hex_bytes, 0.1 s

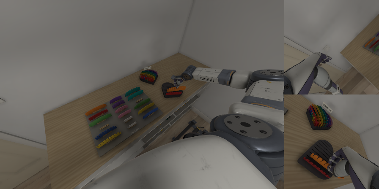R 300 587 575, 12 99 -11, -15 13 98, 0, tips 16 41 124, 22 54 122, 4 53 124, -10 41 67, -21 38 63. L -596 198 -29, 0 100 0, 44 0 -90, 96, tips 15 12 123, 21 -106 124, 4 -106 125, -13 -107 122, -28 -104 102. Base. Head -26 50. Camera 687, 0 77 64, 100 0 0

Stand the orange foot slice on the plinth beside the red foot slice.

8078078428047F180BFFF800800800800800800800800800800800800800800800800800800800800800000800800800800800800800800800800800800800800800800800800800800
